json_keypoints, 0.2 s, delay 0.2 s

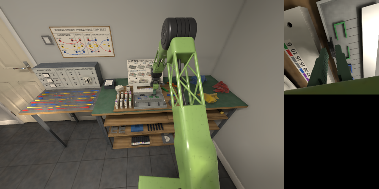R 869 123 41, 0 0 -100, -99 -13 0, 18. Base. Head 3 38. Camera 26 200 694, 78 4 -62, 6 -100 0
{"arm": {"points": [869.3, 123.1, 160.8, 887.9, 125.6, 40.8, 850.5, 120.8, 40.8]}, "base": [0.0, 0.0, 0.000], "head": [0.056, 0.671]}

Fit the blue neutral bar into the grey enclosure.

{"arm": {"points": [874.7, 61.9, 192.8, 893.1, 64.5, 72.8, 855.8, 59.7, 72.8]}, "base": [0.0, 0.1, 0.000]}
